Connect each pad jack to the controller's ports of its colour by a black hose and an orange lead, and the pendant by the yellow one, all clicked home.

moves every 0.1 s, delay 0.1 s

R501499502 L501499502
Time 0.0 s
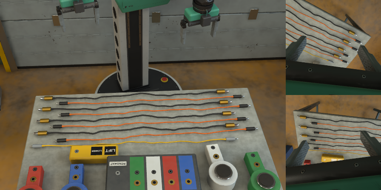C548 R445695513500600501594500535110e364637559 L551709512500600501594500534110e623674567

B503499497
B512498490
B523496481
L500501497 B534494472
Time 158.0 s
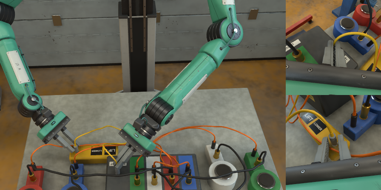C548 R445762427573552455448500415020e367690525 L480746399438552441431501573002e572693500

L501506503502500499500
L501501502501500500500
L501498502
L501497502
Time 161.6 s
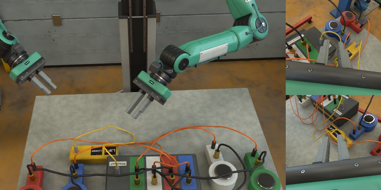C548 R429712449573553456448500415017e338647543 L492713424439553441431500572017e597697514

hold
hold
hold
hold
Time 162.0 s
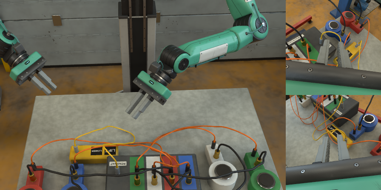C548 R429712449573553456448500415017e338647543 L492713424439553441431500572017e597697514

hold
hold
hold
hold
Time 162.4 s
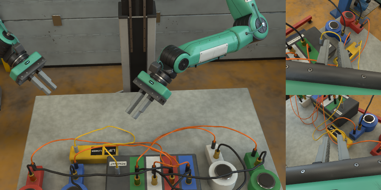C548 R429712449573553456448500415017e338647543 L492713424439553441431500572017e597697514

done
